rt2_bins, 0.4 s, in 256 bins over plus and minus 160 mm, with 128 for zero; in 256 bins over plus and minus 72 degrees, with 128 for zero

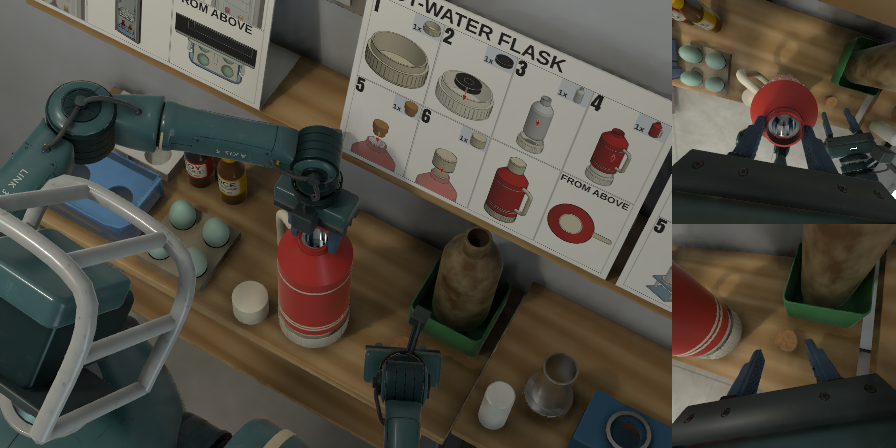R 486 -196 73, 55 25 -80, 44 -90 1, 57. L 500 -31 265, 1 1 -100, 3 -100 -1, 50. Base. Camera -223 -440 1665, 46 24 -85, 50 -87 3

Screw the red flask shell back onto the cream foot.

0 128 128 128 128 128 128 123 128 128 127 129 129 56 168 128 128 128
